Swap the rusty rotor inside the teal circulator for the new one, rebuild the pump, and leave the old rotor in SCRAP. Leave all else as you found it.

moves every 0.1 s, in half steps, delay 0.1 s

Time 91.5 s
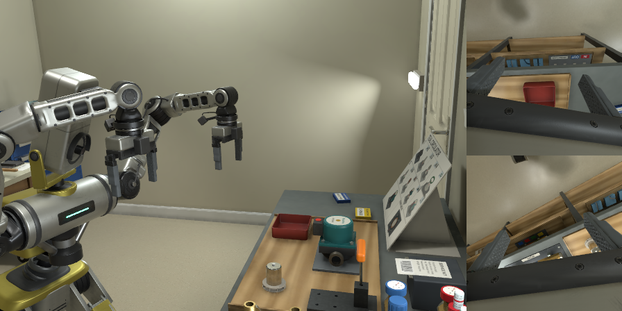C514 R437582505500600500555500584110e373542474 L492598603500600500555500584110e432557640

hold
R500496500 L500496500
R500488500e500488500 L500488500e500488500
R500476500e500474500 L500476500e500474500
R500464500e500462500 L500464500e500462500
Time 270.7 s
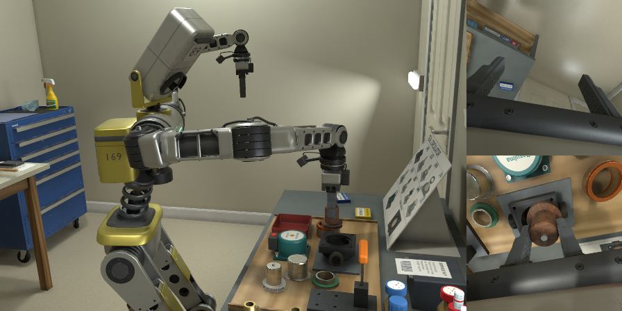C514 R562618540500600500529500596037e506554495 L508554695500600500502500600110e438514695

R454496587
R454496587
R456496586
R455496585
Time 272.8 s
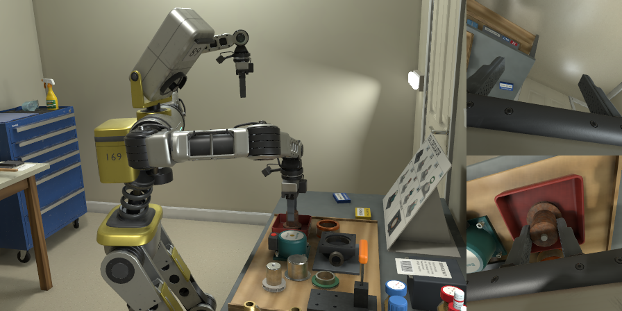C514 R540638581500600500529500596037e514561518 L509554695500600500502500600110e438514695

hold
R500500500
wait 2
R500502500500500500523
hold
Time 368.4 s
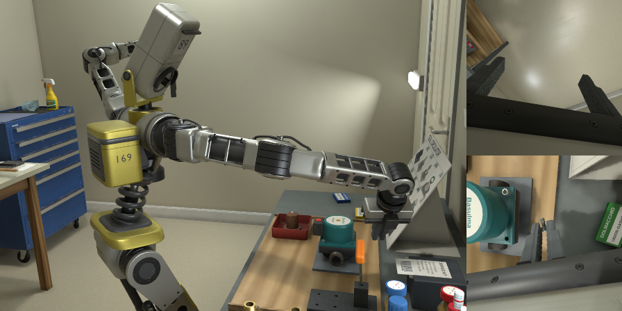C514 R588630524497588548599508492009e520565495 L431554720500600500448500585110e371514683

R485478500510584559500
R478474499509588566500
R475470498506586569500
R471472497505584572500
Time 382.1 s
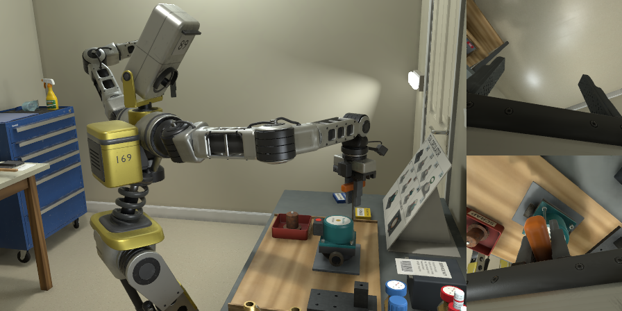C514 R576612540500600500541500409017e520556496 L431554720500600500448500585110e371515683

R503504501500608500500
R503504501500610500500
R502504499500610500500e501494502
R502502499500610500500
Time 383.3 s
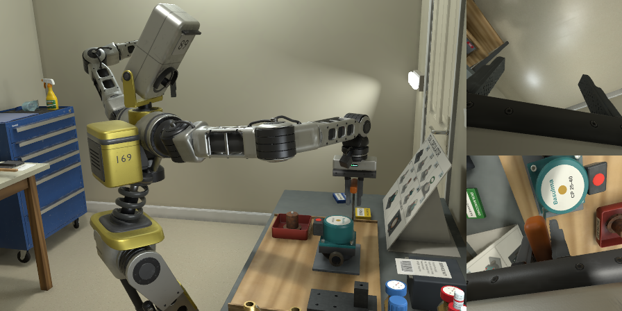C514 R577612540500600500408500540017e520555496 L431554720500600500448500585110e371514683

R502502499500524500500
hold
R502502499499500498500
hold
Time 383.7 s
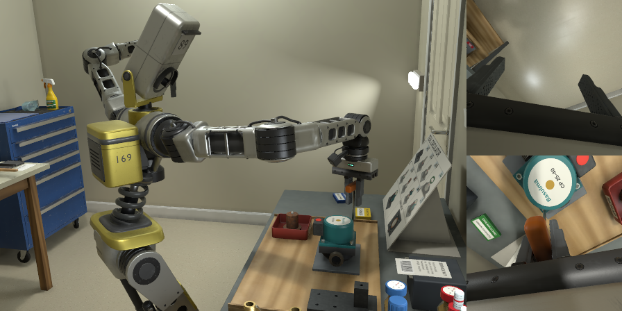C514 R577612540500600500424499565017e520555496 L431554720500600500448500585110e371514683

R502502499499496498500
R500496500499484498500
R500488500500464500500
R500488500500434500500
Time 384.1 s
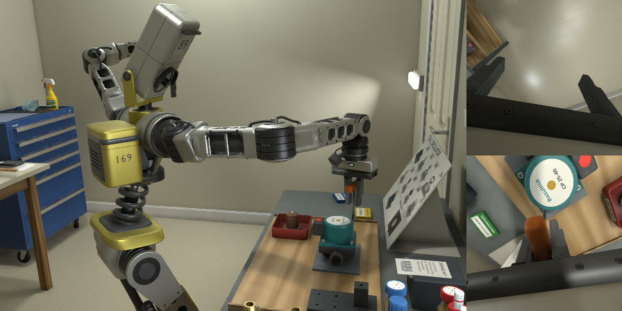C514 R577612540500600500419500559017e520555496 L431554720500600500448500585110e371514683

R500494500500410500500
R500500500500398500500
R500500500500396500500
R498500501500394500500e500498500
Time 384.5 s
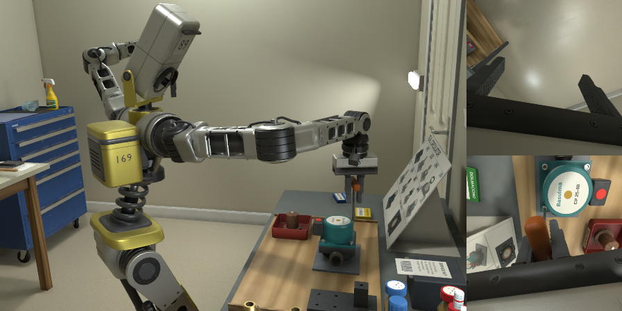C514 R577611540500600500400500497017e520556496 L431554720500600500448500585110e371514683

R498500501500394500500
R500500500500394500500
R500500500500396500500
R500498500500396500500
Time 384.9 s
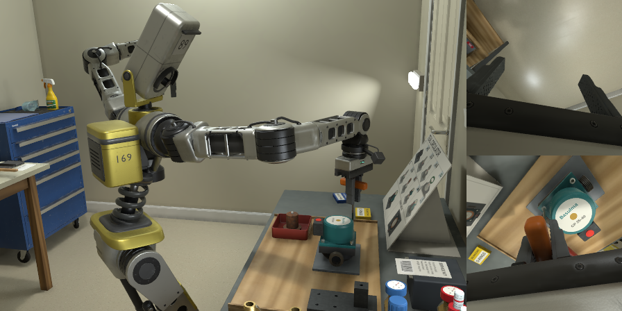C514 R576611540500600500431500428017e520556496 L431554720500600500448500585110e371514683

R500500500500394500500e501494502
R500500500500394500500
R500498500500394500500
R499500498500394500500
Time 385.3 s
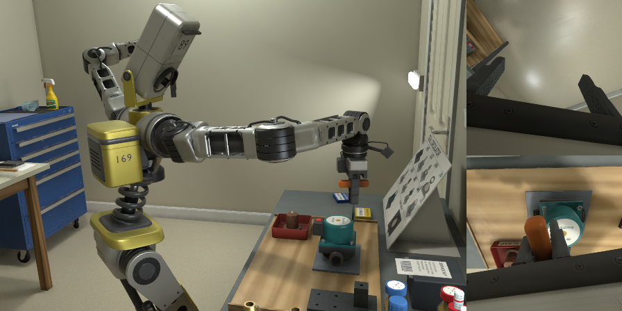C514 R576610540500600500501500400017e520555496 L431554720500600500448500585110e371514683

R499502498500396500500
R500500500500396500500
R500500500500394500500
R500500500500394500500e500498500
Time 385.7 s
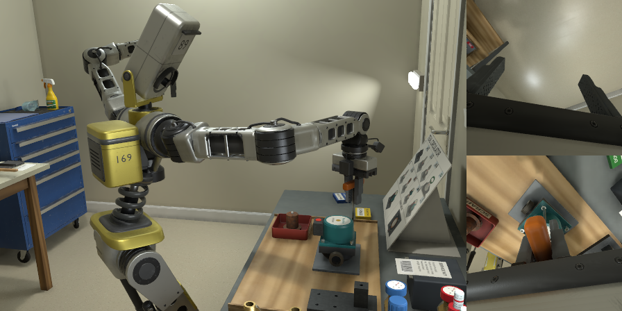C514 R576611540500600500570500429017e520556496 L431554720500600500448500585110e371514683

R500500500500394500500
R501498502500394500500
R500500500501396502500
R502500499501396502500
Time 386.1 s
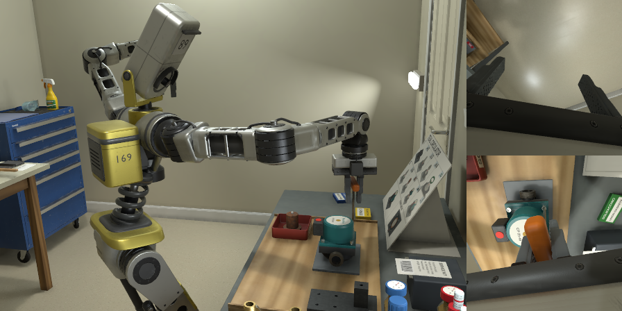C514 R576611540500600500600500499017e520556495 L431554720500600500448500585110e371514683

R500500500500394500500e501496502
R500500500500394500500
R500498500500394500500
R500500500500394500500
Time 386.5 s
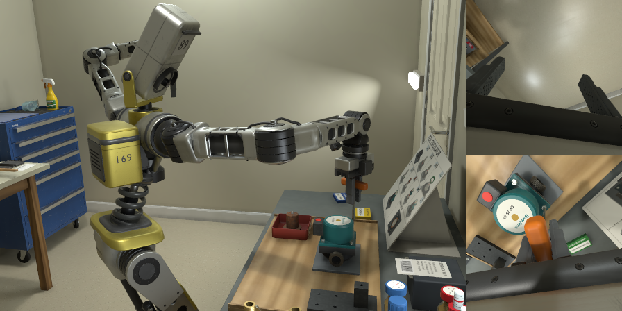C514 R577611540500600500572500569017e520556496 L431554720500600500448500585110e371515683

R500502500500400500500
R500508500500422500500
R500512500500448500500
R500510500500474500500
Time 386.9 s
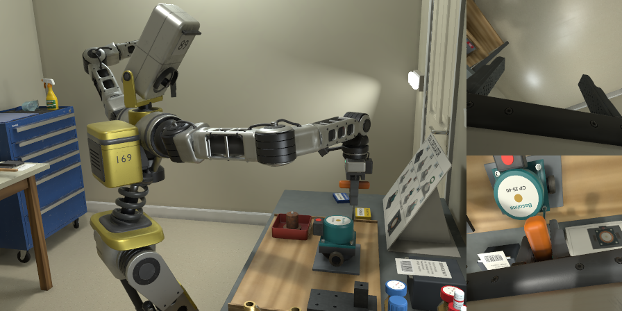C514 R577612540500600500517500599017e520557496 L431554720500600500448500585110e371514683

hold
hold
R500502500500546500500e501490502
R500502500500592500500
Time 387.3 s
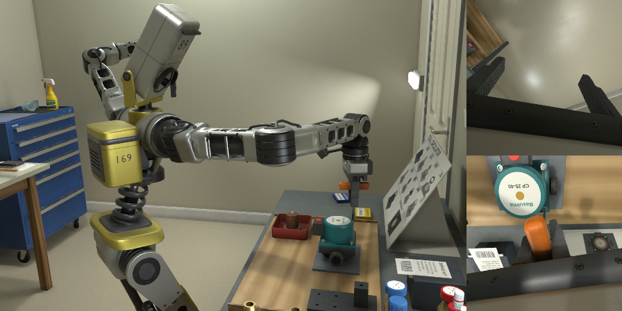C514 R576612540500600500509500600017e520557496 L431554720500600500448500585110e371514683

R500504500500610500500
R500502500500612500500
R500502500500612500500
R500502500500612500500
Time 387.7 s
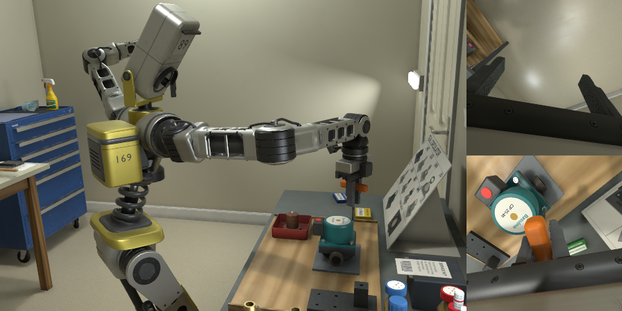C514 R576612540500600500580500560017e520557496 L431554720500600500448500585110e371514683

R500502500500612500500
R500502500500612500500
R500502500500610500500e497494499
R500502500500610500500
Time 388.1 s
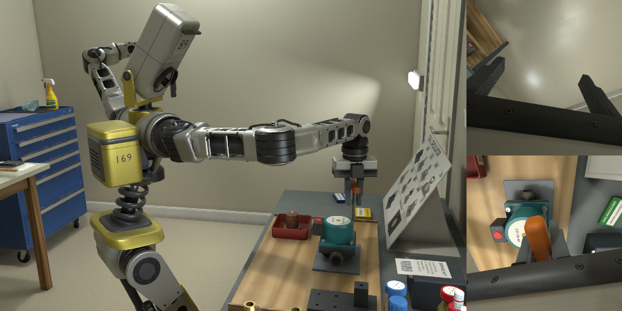C514 R576612540500600500598500483017e520557496 L431554720500600500448500585110e371514683

R500502500500612500500
R500502500500612500500
R500502500500612500500
R500502500500612500500
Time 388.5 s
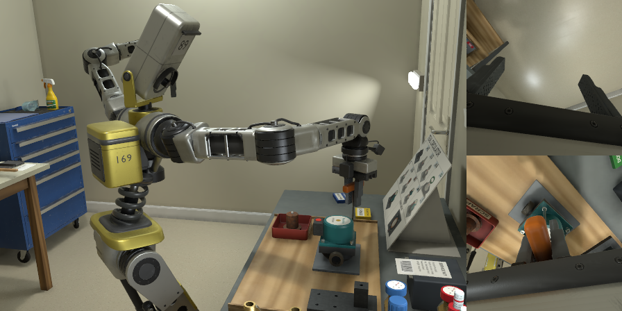C514 R576612540500600500555500416017e520557496 L431554720500600500448500585110e371515683

R500502500500612500500e500496500
R500502500500610500500
R502502499498610501500
R502502499498612501500
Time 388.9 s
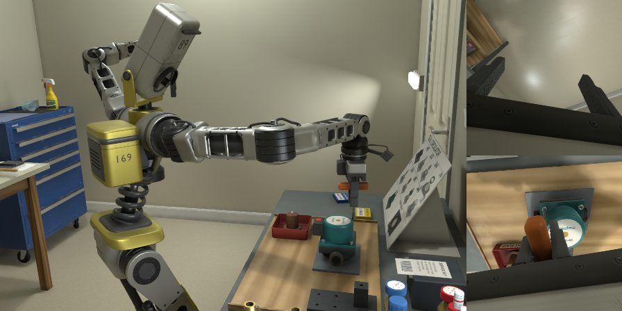C514 R576612540500600500477500403017e520556495 L431554720500600500448500585110e371514683

R502502499500612500500
R500502500499612498500e501492502
R500502500500612500500
R502502499500612500500
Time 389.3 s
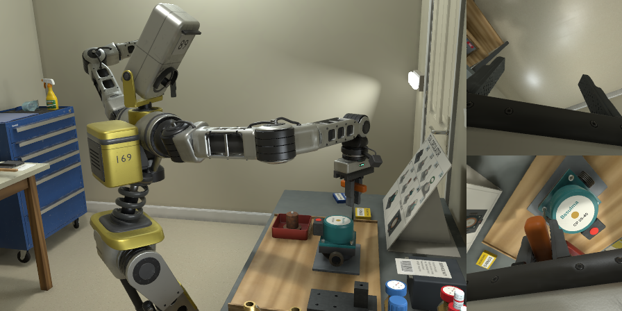C514 R576612540500600500413500451017e520556496 L431554720500600500448500585110e371514683

R502502499500610500500
R500502500500610500500
R500502500500612500500
R500502500500604500500
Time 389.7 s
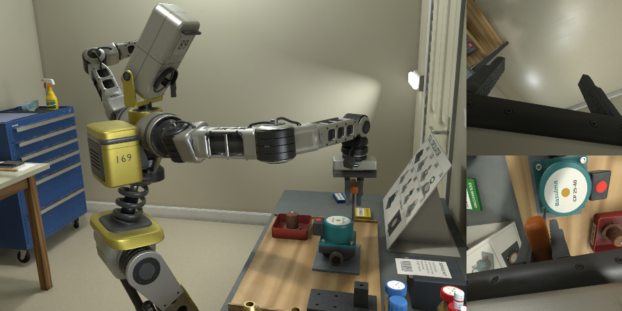C514 R576612540500600500404500529017e520556496 L431554720500600500448500585110e371514683

R502502499500566500500
R502502499500526500500
hold
R500502500
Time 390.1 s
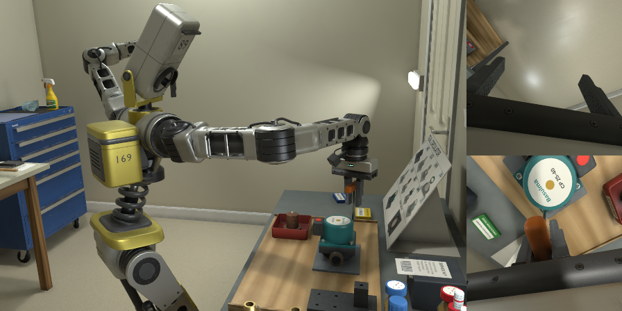C514 R577612540500600500424500565017e520556496 L431554720500600500448500585110e371514683

R500502500500496500500
R500496500500482500500e501492502
R500488500500464500500
R500488500500434500500
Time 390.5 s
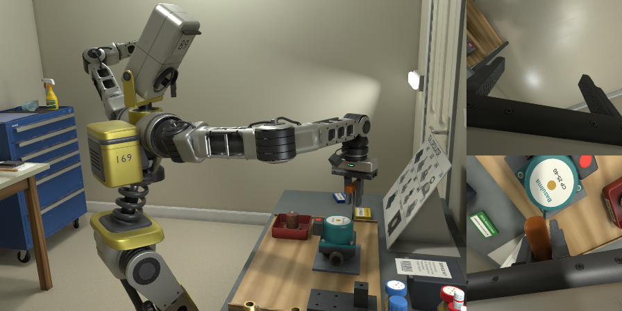C514 R577612540500600500418500558017e520556496 L431554720500600500448500585110e371514683

R500494500500410500500
R500500500500398500500
R500500500500394500500
R500500500500394500500
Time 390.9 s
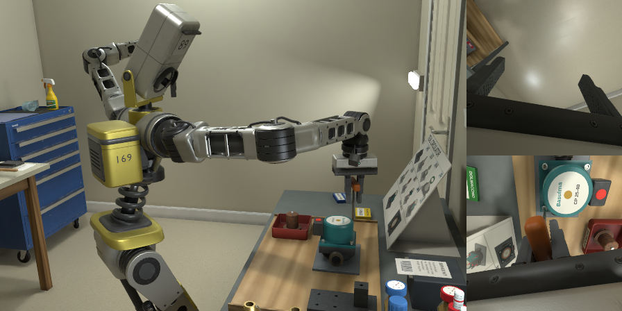C514 R576611540500600500400500496017e520556496 L431554720500600500448500585110e371514683

R500498500500396500500e501494502
R500500500500396500500
R500498500500394500500
R500500500500394500500
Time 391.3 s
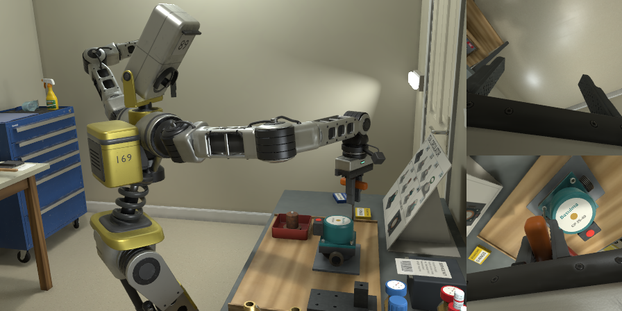C514 R576611540500600500431500428017e520555496 L431554720500600500448500585110e371514683

R499500498500394500500
R500500500500394500500
R500500500500396500500
R500500500500396500500e500498500
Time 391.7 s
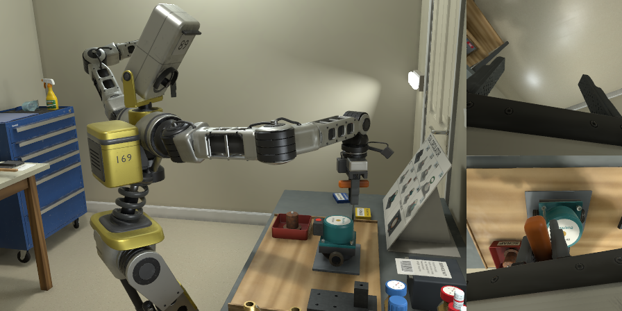C514 R576611540500600500502500400017e520556496 L431554720500600500448500585110e371514683

R500500500502394499500
R500498500502394499500
R499500498500394500500
R500500500500394500500e501496502
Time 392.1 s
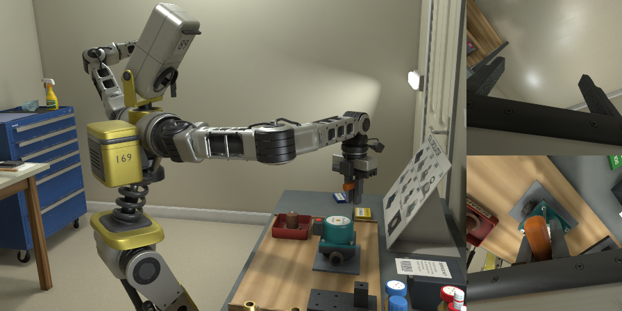C514 R576611540500600500571500430017e520557495 L431554720500600500448500585110e371514683

R500500500500396500500
R500498500500396500500
R500500500500394500500
R500500500500394500500
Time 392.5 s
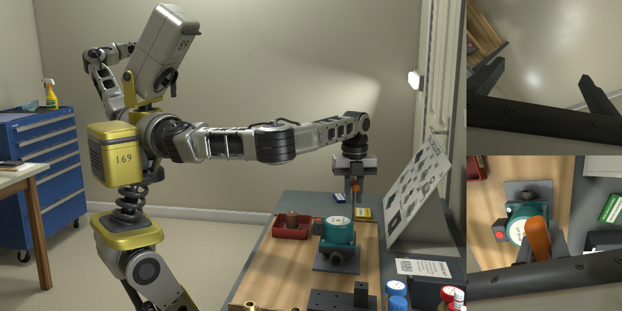C514 R576611540500600500600500499017e519556495 L431554720500600500448500585110e371515683

R500500500500394500500
R500500500500394500500e501494502
R502500499500396500500
R501498502500396500500
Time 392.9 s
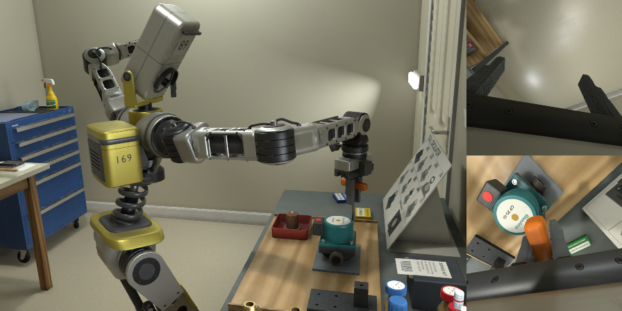C514 R576611540500600500578500562017e520557495 L431554720500600500448500585110e371515683

R500502500498398501500
R500508500500420500500
R500512500500448500500
R500510500500474500500
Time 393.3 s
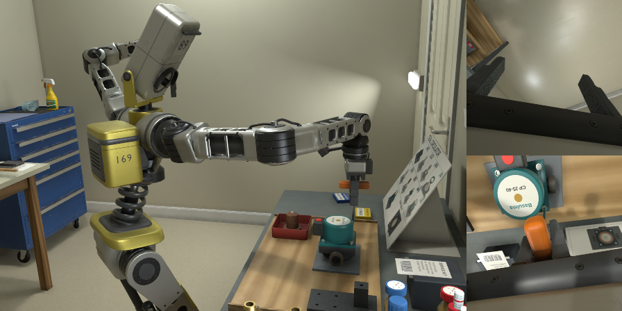C514 R577612540500600500516500599017e520557496 L431554720500600500448500585110e371515683

hold
hold
hold
R500502500500546500500
R500504500500592500500
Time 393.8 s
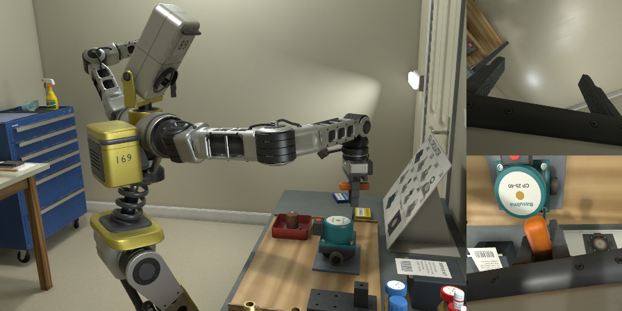C514 R577612540500600500508500600017e520557496 L431554720500600500448500585110e371515683

R500504500500612500500e500496500
R500504500500612500500
R500504500500612500500
R500504500499612498500
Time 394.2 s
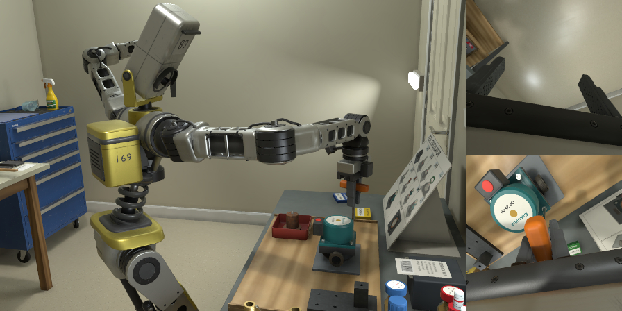C514 R576612540500600500573500568017e520557496 L431554720500600500448500585110e371514683

R500504500499612498500
R500502500500612500500e497494499
R501502497502612499500
R500502500500612500500
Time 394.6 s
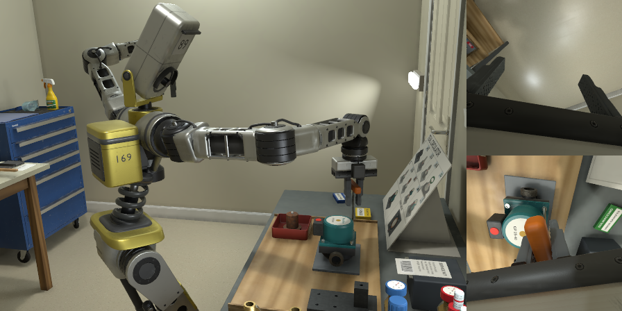C514 R576612540500600500600500493017e520557496 L431554720500600500448500585110e371514683

R500502500500612500500
R500502500500612500500
R500502500500612500500
R500502500500610500500e501492502
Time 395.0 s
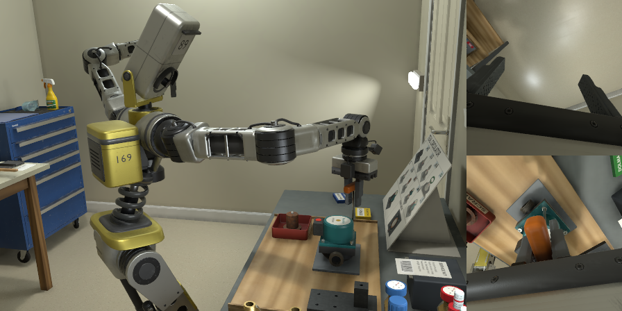C514 R576612540500600500563500422017e520557496 L431554720500600500448500585110e371514683

R500502500500610500500
R500502500500612500500
R500502500498612501500
R502502499498612501500
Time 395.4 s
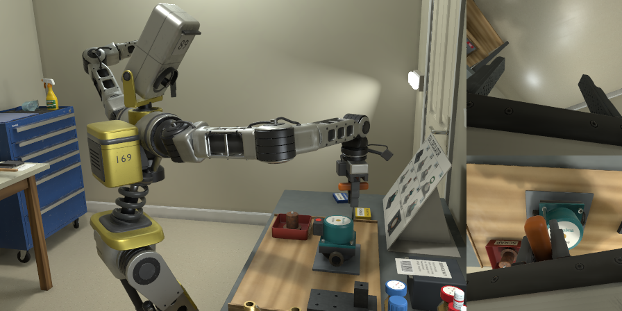C514 R576612540500600500487500401017e520556496 L431554720500600500448500585110e371514683

R502502499500612500500
R502502499500612500500
R500502500500612500500
R500502500498612501500e501496502
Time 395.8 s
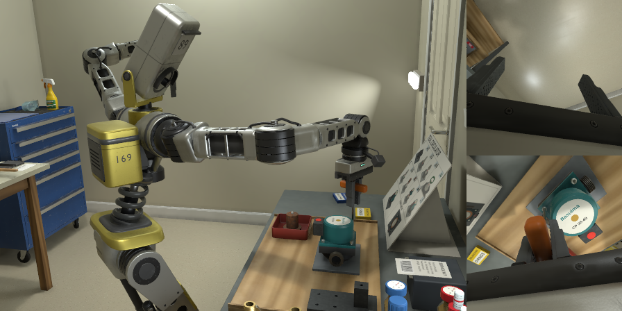C514 R576613540500600500425500434017e520556496 L431554720500600500448500585110e371514683

R500502500500612500500
R502502499500612500500
R502502499500610500500
R500502500498604501500e501496502
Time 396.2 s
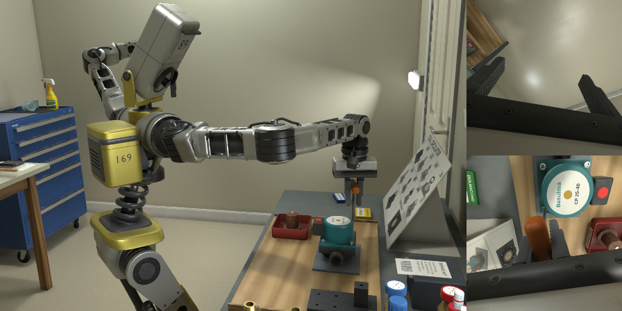C514 R576613540500600500402500520017e520556496 L431554720500600500448500585110e371514683

R500502500500566500500
R500502500500524500500
R500502500500504500500
hold
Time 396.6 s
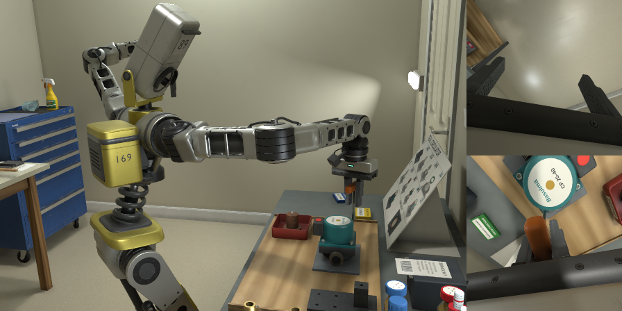C514 R577613540500600500424500565017e520556496 L431554720500600500448500585110e371514683

hold
R500494500500482500500
R500488500500462500500
R500488500500434500500
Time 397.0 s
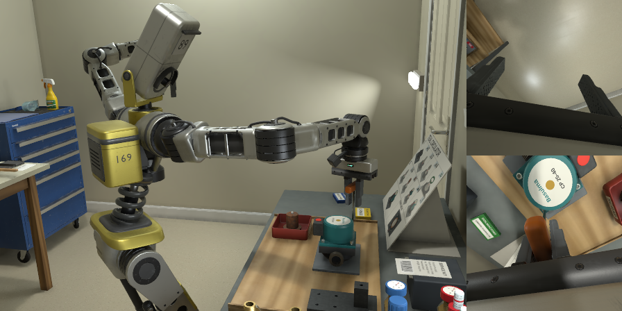C514 R576612540500600500421500561017e520556496 L431554720500600500448500585110e371514683

R500494500500410500500
R500500500500398500500e501494502
R500500500500394500500
R501498502500394500500
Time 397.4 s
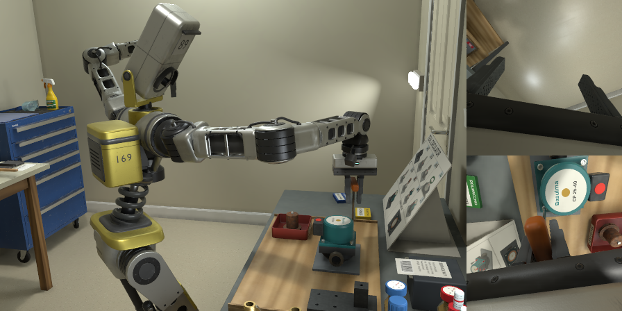C514 R576611540500600500400500506017e520555496 L431554720500600500448500585110e371514683

R500500500500394500500
R500500500500394500500
R499500498500396500500
R500500500500396500500
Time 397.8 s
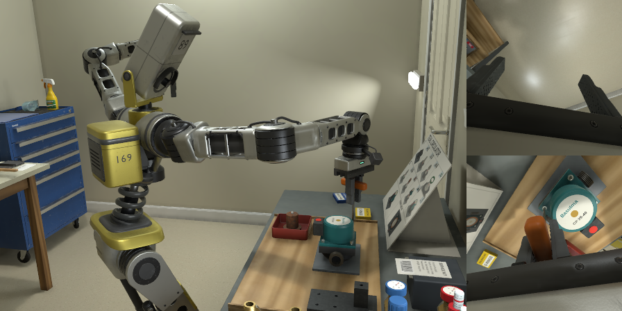C514 R576611540500600500425500434017e520556496 L431554720500600500448500585110e371514683

R500500500500394500500e497494499
R498500501500394500500
R498498501500394500500
R499500498500396500500
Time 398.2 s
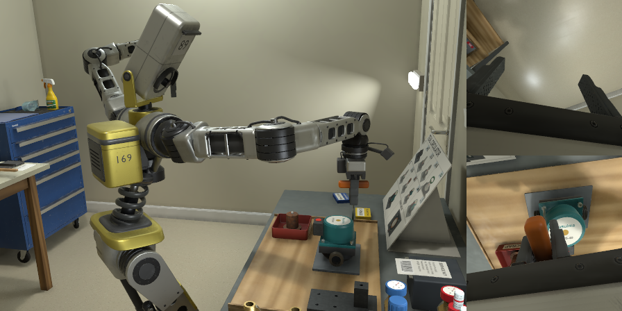C514 R576611540500600500492500400017e520555496 L431554720500600500448500585110e371515683

R501500497500396500500
R500500500500394500500
R500500500500394500500
R500500500500394500500
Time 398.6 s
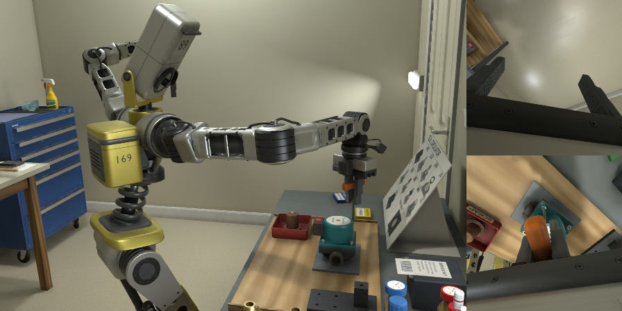C514 R576611540500600500564500423017e520556496 L431554720500600500448500585110e371515683

R500500500500394500500e500498500
R500500500500394500500
R502500499500396500500
R502500499501396502500
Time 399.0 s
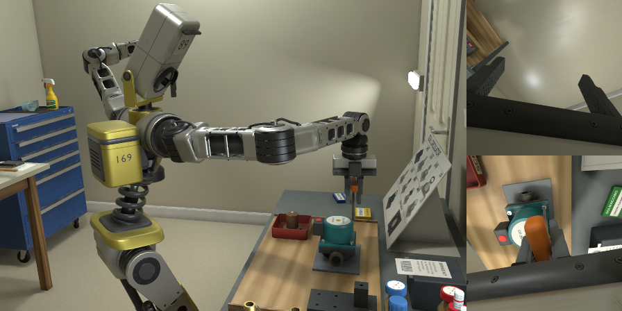C514 R576611540500600500599500490017e520556495 L431554720500600500448500585110e371514683

R500500500501394502500e501496502
R500500500500394500500
R500498500500394500500
R500500500500394500500
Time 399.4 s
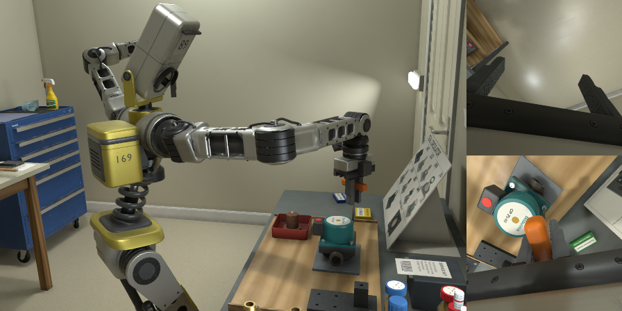C514 R577611540500600500579500562017e520556496 L431554720500600500448500585110e371514683

R501500502500400500500
R500508500500422500500
R500514500500448500500
R500510500500474500500
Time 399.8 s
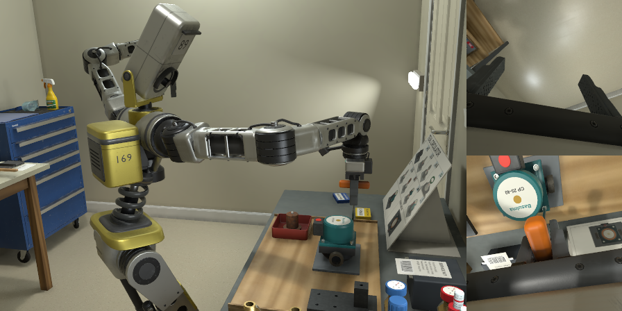C514 R577612540500600500521500598017e520557496 L431554720500600500448500585110e371514683

R500504500
hold
hold
R500502500500546500500e501492502
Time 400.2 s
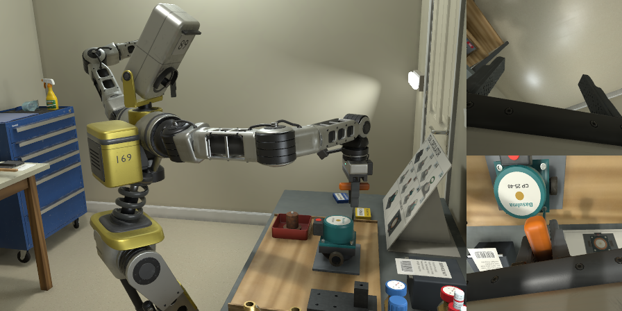C514 R577613540500600500509500600017e520558496 L431554720500600500448500585110e371514683

R500502500500592500500
R500502500500610500500
R500502500500612500500
R500502500500612500500
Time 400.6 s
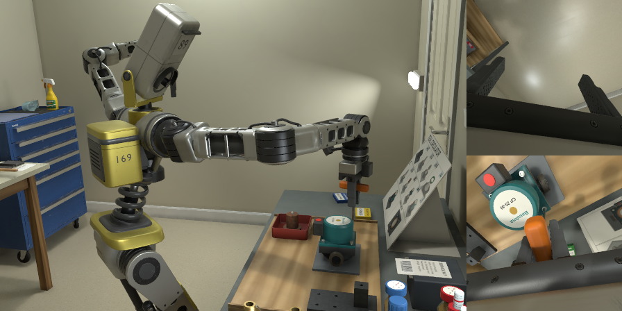C514 R576613540500600500565500576017e520557496 L431554720500600500448500585110e371514683

R500502500500612500500
R499502498500612500500
R499502498500612500500e497496497
R500502500499612498500
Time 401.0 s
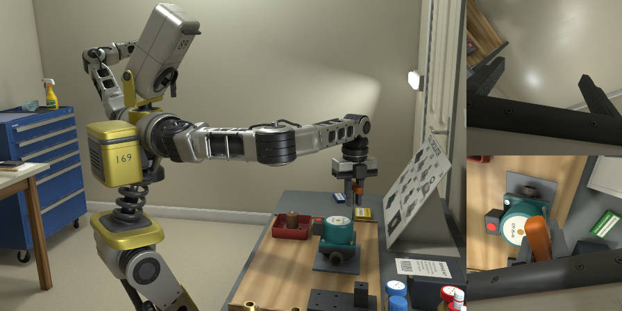C514 R576613540500600500600500503017e520557496 L431554720500600500448500585110e371514683

R500504500499612498500
R500502500500610500500
R502502499500610500500
R500502500500612500500e501494502
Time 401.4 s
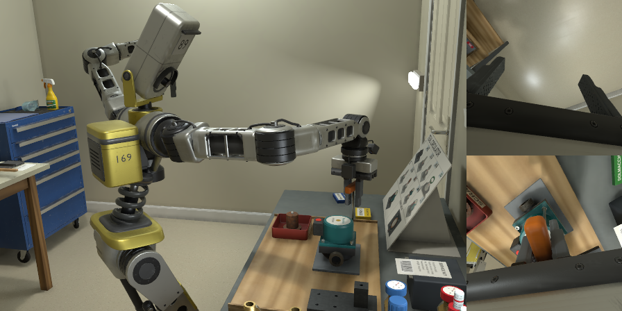C514 R576613540500600500571500430017e520557496 L431554720500600500448500585110e371514683

R500502500500612500500
R500502500500612500500
R500502500500612500500
R500502500500612500500
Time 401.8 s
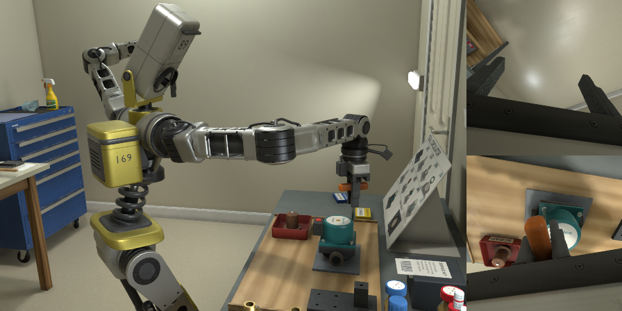C514 R576613540500600500497500400017e520556496 L431554720500600500448500585110e371514683

R502502499500612500500
R502502499498612501500e502492504
R502502499498612501500
R500502500500610500500
